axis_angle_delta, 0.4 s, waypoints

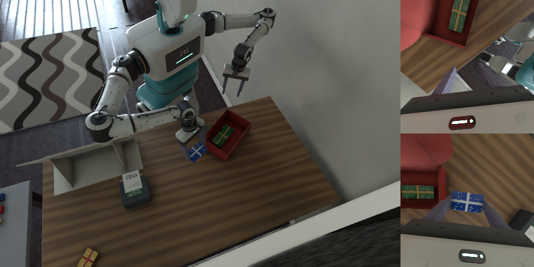R 433 -198 133, 25 0 -97, 4 -100 1, 94. L 315 183 152, 0 -7 -100, -82 -57 4, 70. Base. Camera 756 -532 1042, -35 39 -85, 70 71 3

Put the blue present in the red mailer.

right position: -0.6 14.9 0.3; rotation: 0.05 0.07 1.00 5.0; gripper: 9.3
left position: 0.0 0.0 0.0
base: 0.0 0.0 0.0
